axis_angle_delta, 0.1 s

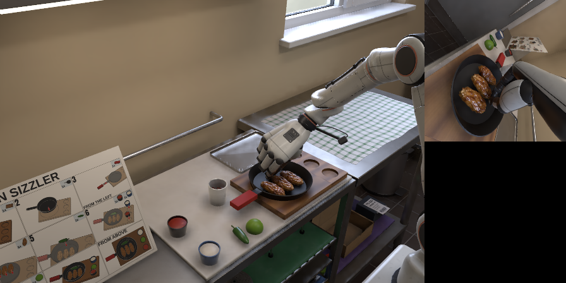R 619 -106 53, 40 2 -92, -2 100 1, 0, tips 21 55 176, 23 76 178, 9 62 103, -14 57 91, -31 55 82. Base. Camera -54 759 798, 64 -58 -50, -67 -75 0

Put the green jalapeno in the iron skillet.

position: 0.0 0.0 0.2; thumb: 0.0 -0.4 0.1; index: -0.1 0.6 0.1; middle: 0.0 0.0 0.3; ring: 0.0 0.0 0.3; little: 0.1 0.0 0.2
base: 0.0 0.0 0.0
